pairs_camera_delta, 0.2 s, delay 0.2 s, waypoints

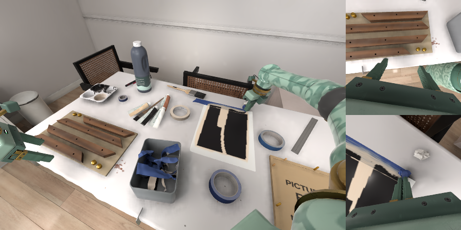R 397 -34 746, -5 64 76, 93 -25 27, 2. L -409 109 441, 27 45 85, 76 45 -47, 80. Base. Head -29 44. Camera 1271, 0 -72 -69

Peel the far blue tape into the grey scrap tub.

R: position x=-87 y=-19 z=+6 rotation rx=+0.0 ry=+0.0 rz=-0.2 grip=-1 | L: position x=+0 y=+0 z=+0 | base forward=+0 left=+0 turn_left=+0.0
